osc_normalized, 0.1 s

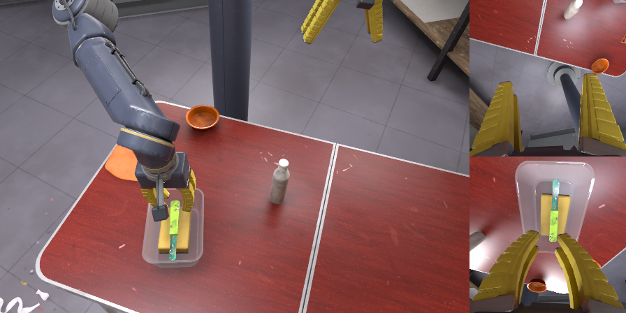R 720 -101 105, -6 5 -100, -2 -100 -5, 32. L 470 240 353, 0 0 -100, 7 -100 0, 110. Camera 1117 35 778, -61 -1 -79, -2 100 0

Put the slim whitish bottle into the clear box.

[-0.037, 0.055, 0.012, 0.073, 0.079, -0.126, -0.30, 0.000, 0.000, 0.000, 0.000, 0.000, 0.000, -1.00]
